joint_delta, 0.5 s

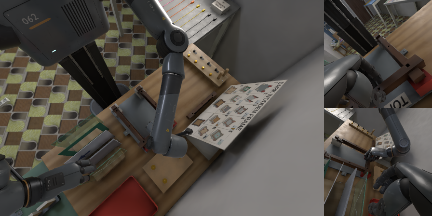R joints 3 66 0 126 93 -75 -35, 455 -257 245, 0 1 -100, 34 94 1, 31, tips 17 23 123, 26 70 125, 6 70 124, -13 40 67. L joints 63 19 -72 62 99 -101 -128, 497 45 73, -3 1 -100, 100 -3 -3, 12, tips 17 -31 123, 25 -60 125, 6 -59 124, -14 -43 57. Torso joints 757. Base. Camera 604 -61 805, -23 26 -94, 67 74 4

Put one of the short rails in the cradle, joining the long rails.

R499500500500500500500499t500501500i500501500m500500500r500500500 L499497499496498502498488t503477492i499514495m500512494r500500500
